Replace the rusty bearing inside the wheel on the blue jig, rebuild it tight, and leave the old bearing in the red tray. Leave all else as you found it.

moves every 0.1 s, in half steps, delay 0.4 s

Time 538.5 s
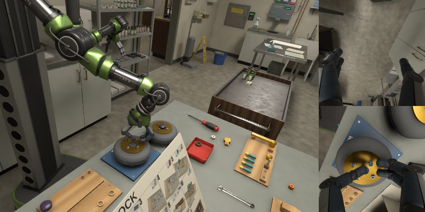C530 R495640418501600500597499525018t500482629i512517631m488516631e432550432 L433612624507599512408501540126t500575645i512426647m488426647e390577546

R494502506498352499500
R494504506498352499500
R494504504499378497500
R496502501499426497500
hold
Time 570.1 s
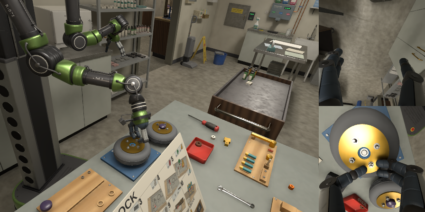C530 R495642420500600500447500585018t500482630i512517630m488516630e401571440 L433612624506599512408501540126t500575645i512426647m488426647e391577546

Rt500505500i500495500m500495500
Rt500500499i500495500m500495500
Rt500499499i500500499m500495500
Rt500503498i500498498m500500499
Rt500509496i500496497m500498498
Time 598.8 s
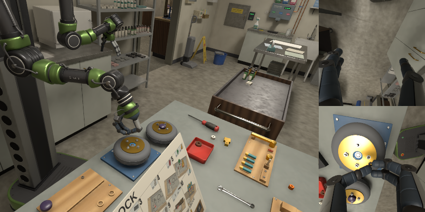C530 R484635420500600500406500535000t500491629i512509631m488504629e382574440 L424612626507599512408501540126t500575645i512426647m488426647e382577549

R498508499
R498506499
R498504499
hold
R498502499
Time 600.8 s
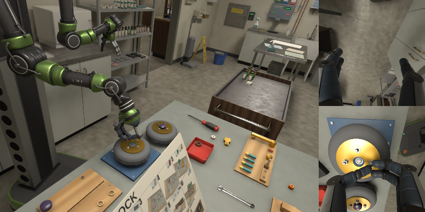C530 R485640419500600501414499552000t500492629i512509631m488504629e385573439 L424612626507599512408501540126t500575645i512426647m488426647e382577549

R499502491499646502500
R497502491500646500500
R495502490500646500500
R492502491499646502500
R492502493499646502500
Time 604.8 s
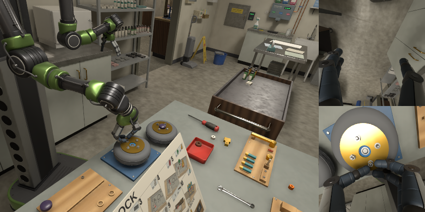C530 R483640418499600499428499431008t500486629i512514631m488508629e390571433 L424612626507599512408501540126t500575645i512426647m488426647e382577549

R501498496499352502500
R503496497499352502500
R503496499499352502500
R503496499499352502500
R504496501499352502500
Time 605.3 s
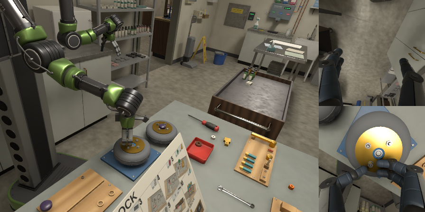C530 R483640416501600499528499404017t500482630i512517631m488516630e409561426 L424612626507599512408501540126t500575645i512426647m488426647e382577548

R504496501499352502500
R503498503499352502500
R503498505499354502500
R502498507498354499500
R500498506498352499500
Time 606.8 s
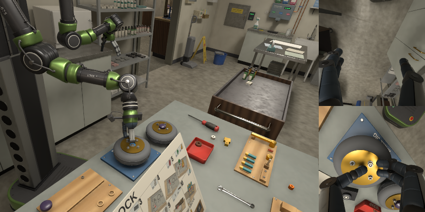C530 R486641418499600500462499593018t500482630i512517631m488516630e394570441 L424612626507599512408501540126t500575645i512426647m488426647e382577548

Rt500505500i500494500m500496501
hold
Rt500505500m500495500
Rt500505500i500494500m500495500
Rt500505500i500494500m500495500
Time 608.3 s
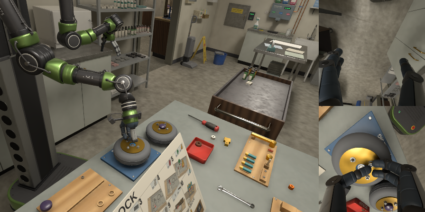C530 R486641418500600500451500587000t500491628i512509631m488506629e392571441 L424612626507599512408501540126t500575645i512426647m488426647e382577549

R497502491500648500500
R495500490500650500500t500505498i500493496m500499499
R492500491502650501500
R490500493502650501500
R489500494502650501500
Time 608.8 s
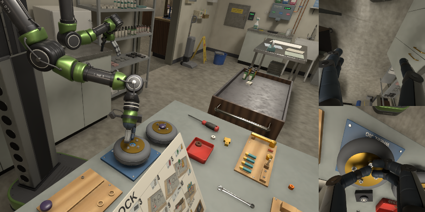C530 R486641417501600501516499599000t500491628i512509632m488505629e405565440 L424612626507599512408501540126t500575645i512426647m488426647e382577549

R489500496502650501500
R488500498504650499500
R487502500504650499500
R489502501504650499500
R489502503504650501500
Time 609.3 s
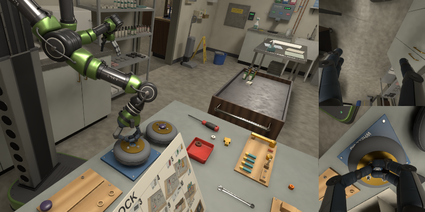C530 R486641416502600499595498530000t500492628i512510632m488505628e422552434 L424612626507599512408501540126t500575645i512426647m488426647e382577548

R491502503504650501500
R492502506504650499500
R494502506504650499500
R496502507504650499500
R498502506503650499500
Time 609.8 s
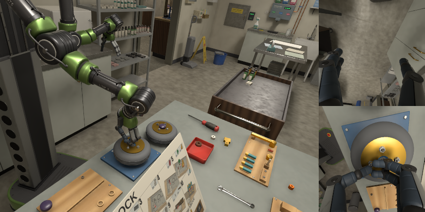C530 R484641416501600498570498429000t500492628i512510632m488505628e418554426 L424612626507599512408501540126t500575645i512426647m488426647e382577549

R500502506503650499500
R502502507501650498500
R503502505501648496500
R503502505499640496500
R503502503499630496500
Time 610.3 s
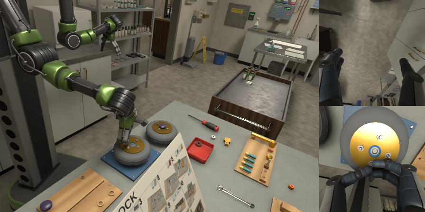C530 R483641417499600499469499405000t500492628i512510632m488505628e399567429 L424612626507599512408501540126t500575645i512426647m488426647e382577549

R504500501499598496500
R503500499499558496500
hold
hold
hold
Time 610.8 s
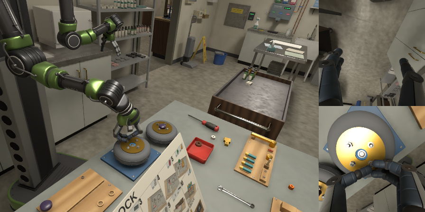C530 R484641419498600500402498480000t500492628i512510632m488505628e385573436 L424612626507599512408501540126t500575645i512426647m488426647e382577549

hold
R496500499500496500500t500503499i500494497
R496500499500486500500t500501500i500498499
R494498498500454500500t500499500i500501500m500501500
R492496498500420500500t500497500i500503500m500503500
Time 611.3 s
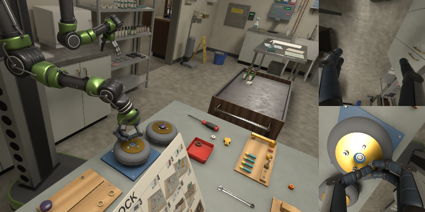C530 R485641419500600500400500505000t500492628i512510632m488505628e383574438 L424612626507599512408501540126t500575645i512426647m488426647e382577549

R493494496500388500500t500496500i500504500m500504500
R494492494500372500500t500495500i500505500m500506500
R498492493503364499500t500492500i500506499m500509501
R498494493503362499500t500494501i500504499m500508502
R500496494503362499500
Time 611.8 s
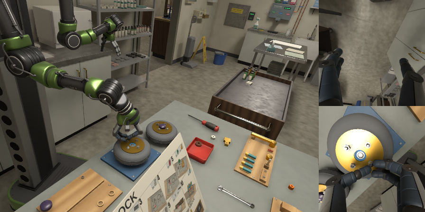C530 R484641418499600500403499475001t500490628i512511632m488506628e384574437 L424612626507599512408501540126t500575645i512426647m488426647e382577549

R498496493502362501500
R500496494502362501500m500502501
R500496494500360500500
R502498494500360500500
R501498496500362500500
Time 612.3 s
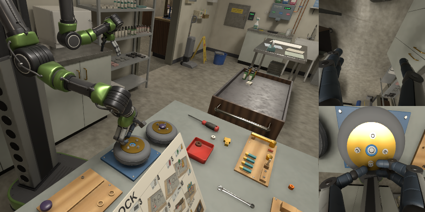C530 R483640417500600499468499405017t500482629i512517631m488516630e396569430 L424612626507599512408501540126t500575645i512426647m488426647e382577549

R503496497501362503500
R504496499499362502500
R504496499499362502500
R503498503499362502500
R503498503499362502500
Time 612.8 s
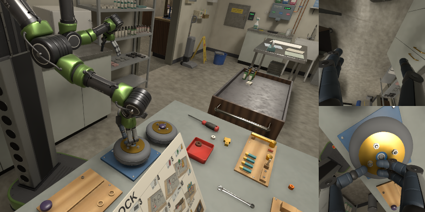C530 R484640415501600499565499424017t500482629i512517631m488517630e415556426 L424612626507599512408501540126t500575645i512426647m488426647e382577548

R503496503500360500500
R501496503500360500500
R499498504498362499500
R498498506498362499500
R498498506498362499500
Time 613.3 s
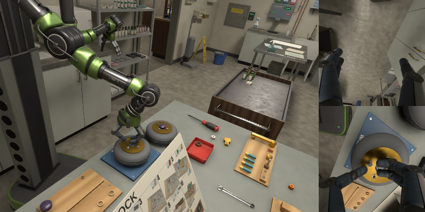C530 R486640416500600500599500515017t500482629i512517631m488517630e425549431 L424612626507599512408501540126t500575645i512426647m488426647e382577548

R496500505497362501500
R496502507498362499500
R494504506498362499500
R494506504499362497500
R493506502499394497500
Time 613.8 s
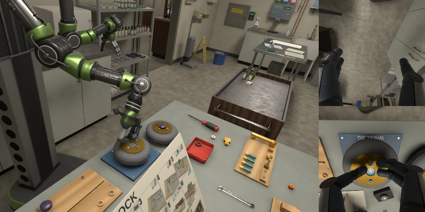C530 R486640417501600501538499593017t500482629i512517631m488517630e411561439 L424612626507599512408501540126t500575645i512426647m488426647e382577548

R496504501499440497500
R498500499
hold
hold
R496500499500500500500
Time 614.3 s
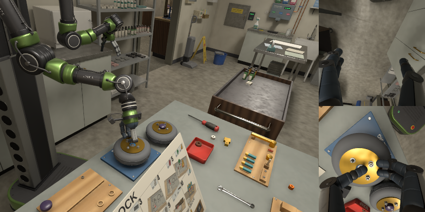C530 R486641418500600500448500585017t500482629i512517631m488517630e392571440 L424612626507599512408501540126t500575645i512426647m488426647e382577549

hold
hold
hold
Rt500502500i500498500m500498500
Rt500505500i500495500m500495500
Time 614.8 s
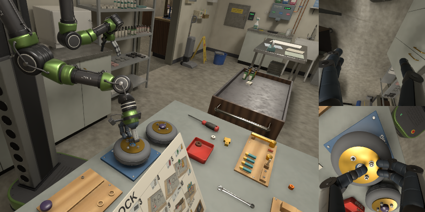C530 R486641418500600500444500583017t500482629i512517631m488517630e391572440 L424612626506599512408501540126t500575645i512426647m488426647e382577549

Ri500495500
Rt500505500i500495500m500495500
Rt500505500i500495500m500495500
Rt500505500i500495500m500495500
Rt500505500i500495500m500495500
Rt500499500i500500499m500495500
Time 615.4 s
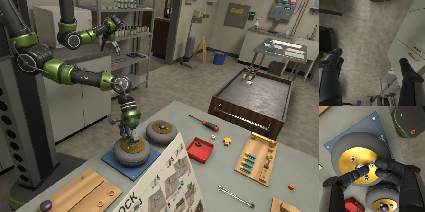C530 R486641418500600500444500583009t500486629i512513631m488513631e391572440 L424612626507599512408501540126t500575645i512426647m488426647e382577549

Rt500502498i500497498m500500499
Rt500504497i500496497m500500499
hold
R498500499500532500500m500499499
R499500497502576501500
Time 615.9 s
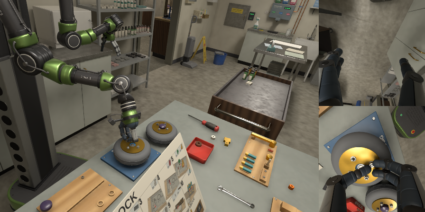C530 R486641418500600500444500583001t500490630i512510632m488506631e391572440 L424612626507599512408501540126t500575645i512426647m488426647e382577549

R499500496502616501500i500495498
R502500494500634500500t500503499
R501502492500640500500
R499500491500640500500t500504498i500494497m500498499
R494500492500640500500
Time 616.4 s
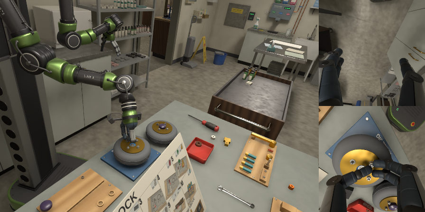C530 R486641418500600501466499594000t500492628i512510631m488506629e393571441 L424612626507599512408501540126t500575645i512426647m488426647e382577549

R492500493500640500500
R492500493502640501500
R491500495502640501500
R491500495502638501500
R490500497503638499500
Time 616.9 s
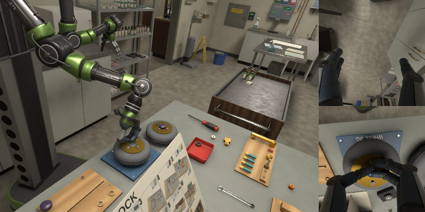C530 R486641416502600500563499578000t500492628i512510631m488505628e412560438 L424612626507599512408501540126t500575645i512426647m488426647e382577548

R490500499504640499500
R489500501504640499500
R489500501504640499500
R491500501504640499500
R492500504504640499500
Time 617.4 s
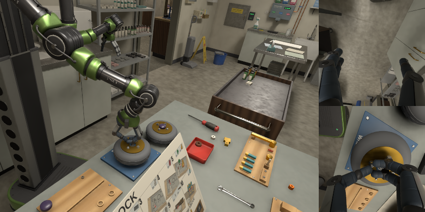C530 R485641416502600498599498487000t500492628i512510631m488504628e424550431 L424612626507599512408501540126t500575645i512426647m488426647e382577548

R496500507504640499500
R496500507503640499500
R498500506503642499500
R498500506501642498500
R500500506501642498500
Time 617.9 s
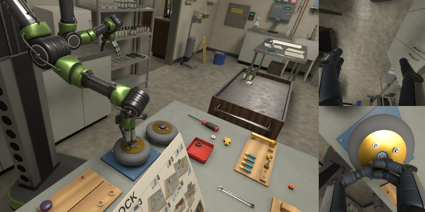C530 R483641416500600499540499408000t500492628i512510631m488504628e413558426 L424612626507599512408501540126t500575645i512426647m488426647e382577548

R501502504501640498500
R501502504501640496500
R503502503499636496500
R504500501499628496500
R504500499497606495500
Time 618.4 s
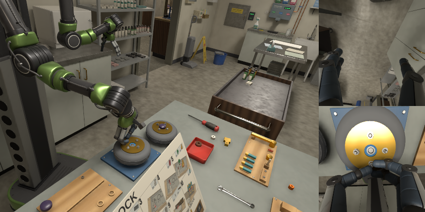C530 R483641418498600499442498419000t500492628i512510631m488504628e395569431 L424612626507599512408501540126t500575645i512426647m488426647e382577549

R503500499497568495500
hold
Ri500493496
R499500497
hold
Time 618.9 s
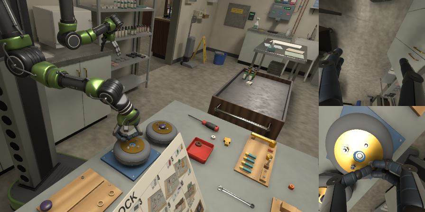C530 R484641419499600501400499497000t500492628i512510631m488504628e384574437 L424612626507599512408501540126t500575645i512426647m488426647e382577549

Ri500494497
R499500497500496500500t500502499i500497499
R497500497500490500500t500499500i500501500m500501500
R495498496500462500500t500498500i500502500m500502500
R493494496498426499500t500496500i500504500m500504500
R494492494498394499500t500495500i500505500m500505500
R494490494501372498500t500492501i500506500m500509501
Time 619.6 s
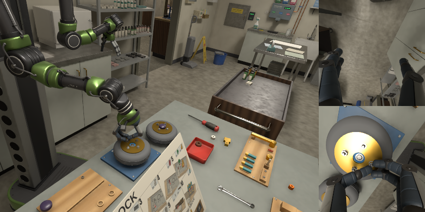C530 R484641419500600501400500505000t500492628i512510631m488504628e383574438 L424612626507599512408501540126t500575645i512426647m488426647e382577548

R496490492501360498500i500504499m500509501
R498492493501354498500m500507502
R500496494501352498500t500498501
R501498492502352501500
R501498492502352501500
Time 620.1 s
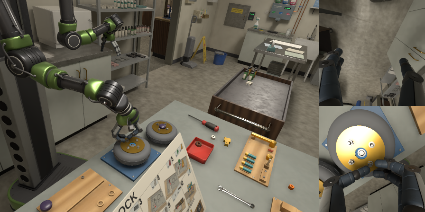C530 R483641418498600499412498453008t500487628i512515631m488510628e386573435 L424612626507599512408501540126t500575645i512426647m488426647e382577549

R501496492502352501500
R502496494502352501500
R503496497499352502500
R503496497499352502500
R504496499499352502500
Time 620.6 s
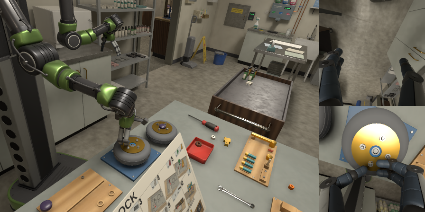C530 R483640416500600499500499400017t500482629i512517630m488516630e404564427 L424612626507599512408501540126t500575645i512426647m488426647e382577549

R504496501499352502500
R503496503499352502500
R503498503500352500500
R503498505500352500500
R501498504498352499500
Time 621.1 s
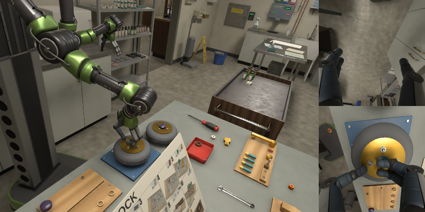C530 R484640415501600500589499454018t500482630i512517630m488516630e422550427 L424612626507599512408501540126t500575645i512426647m488426647e382577548

R500498506498352499500
R498498506498352499500
R498500508498352499500
R494504506498352499500
R494508506498352499500
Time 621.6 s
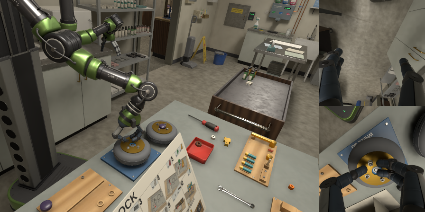C530 R486640416501600501581499558018t500482630i512517630m488516630e419555436 L424612626507599512408501540126t500575645i512426647m488426647e382577548

R492508504496370499500
R496504501497416497500
R496500499499460497500
hold
hold
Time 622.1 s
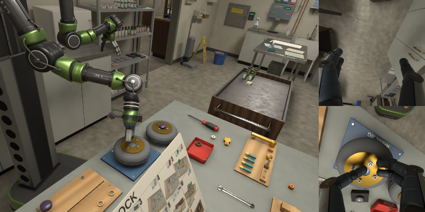C530 R486641418499600501485499599018t500482630i512517630m488516630e399568440 L424612626507599512408501540126t500575645i512426647m488426647e382577548

hold
R497500501501480498500
R496500501501462498500
R496500501501462498500
hold
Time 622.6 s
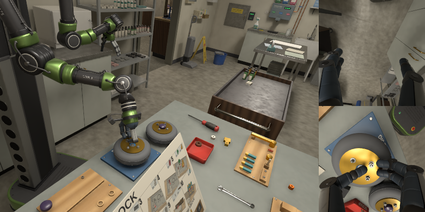C530 R486641418500600500450500587018t500482630i512517630m488516630e392571441 L424612626507599512408501540126t500575645i512426647m488426647e382577549

R498498499
hold
hold
Rt500505500i500495500m500495500
hold
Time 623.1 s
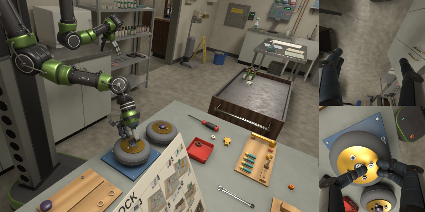C530 R485641418500600500435500576018t500482630i512517630m488516630e389572440 L424612626507599512408501540126t500575645i512426647m488426647e382577548

Rt500505500i500495500
Rt500505500i500495500m500495500
Rt500505500i500495500m500495500
Rt500505500i500495500m500495500
Rt500500499i500499500m500495500
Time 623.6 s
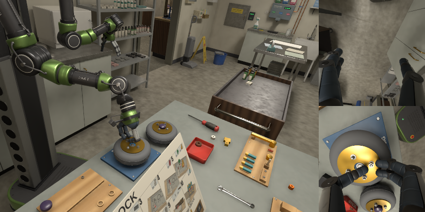C530 R486641418500600500435500576011t500485630i512514631m488513630e389572440 L424612626507599512408501540126t500575645i512426647m488426647e382577549

Rt500501499i500499499m500500499
Rt500504498i500497498m500499499
Rt500504498
R498500499500524500500
R499500497502570501500i500496498
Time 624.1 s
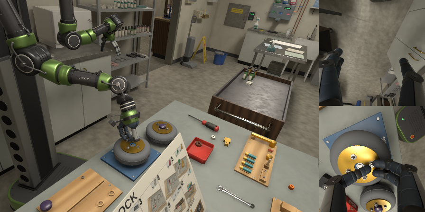C530 R486641418501600500435500576001t500490630i512510631m488507630e389572440 L424612626507599512408501540126t500575645i512426647m488426647e382577549

R501500496502610501500t500503499
R502502492499634502500m500499499
R501502492499640502500t500504498
R499500491500642500500
R494500492500644500500i500494497m500498499
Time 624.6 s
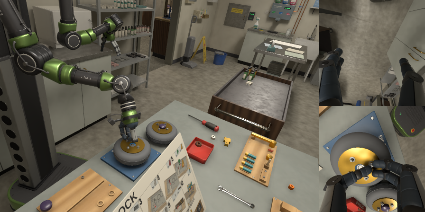C530 R486641418500600501453499588000t500492628i512510631m488506630e391572440 L424612626507599512408501540126t500575645i512426647m488426647e382577549

R494500492500644500500
R492500493500642500500
R492500493502642501500
R491500495503642499500
R490500497503644499500
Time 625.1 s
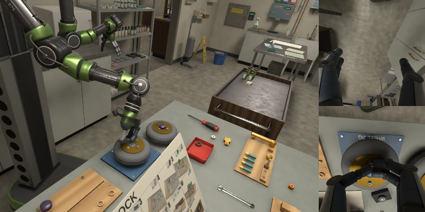C530 R486641417502600501552499585000t500492628i512510631m488505628e410562439 L424612626507599512408501540126t500575645i512426647m488426647e382577548

R490500499503642499500
R490500499504642499500
R489500501504642499500
R491500503504644499500
R492500504504644499500
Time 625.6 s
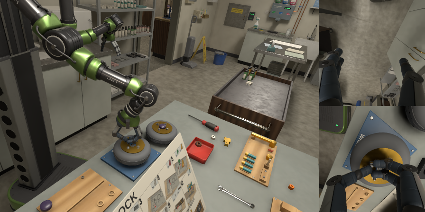C530 R485641416502600499600498497000t500492628i512510631m488504628e423550432 L424612626507599512408501540126t500575645i512426647m488426647e382577548

R494500506504644499500
R496500507504644499500
R498500508503644499500
R498500506503644499500
R500500506501644498500
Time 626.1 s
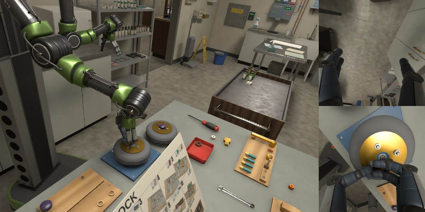C530 R483641416500600498547498412000t500492628i512510631m488504628e415557426 L424612626507599512408501540126t500575645i512426647m488426647e382577548

R500500506501644498500
R503502505499644497500
R503500503499640496500
R504500501497632495500
R504500501497616495500
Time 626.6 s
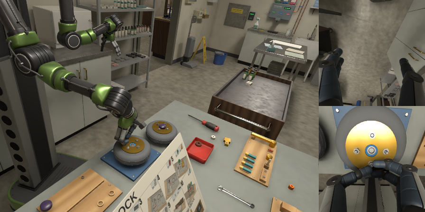C530 R483641418498600500447498415000t500492628i512510631m488504628e396568430 L424612626507599512408501540126t500575645i512426647m488426647e382577549

R504500499497578495500
hold
hold
hold
hold
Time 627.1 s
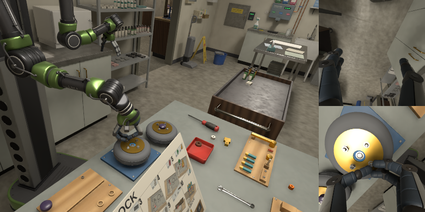C530 R484641419498600501400498495000t500492628i512510631m488504628e384574437 L424612626507599512408501540126t500575645i512426647m488426647e382577549

R497500497498496499500i500496498
R497498497498486499500t500501500i500499500
R495496496498454499500t500499500i500501500m500501500
R493494496500420500500t500497500i500502500m500503500
R492492493501390498500t500496500i500504500m500504500
R494490494501370498500t500495500i500505500m500506500
